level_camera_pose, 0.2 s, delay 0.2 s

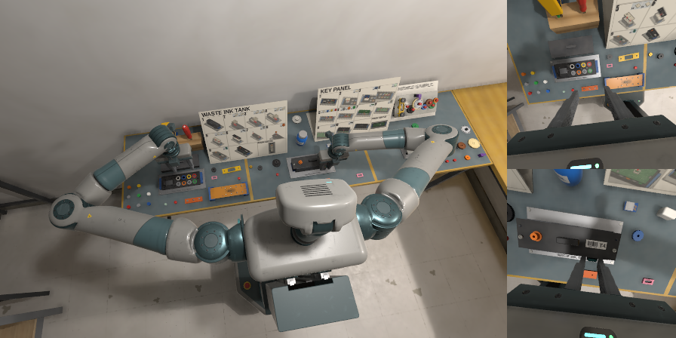R 357 1209 506, -1 100 0, 99 1 16, 28. L -304 1004 418, 0 100 1, 98 0 18, 62. Base. Camera 1265, -1 92 38, 100 1 0
R589802376499600500599501516028 L424751355500600501598500518062 B500500500

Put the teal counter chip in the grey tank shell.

R594787376499600500599501516060
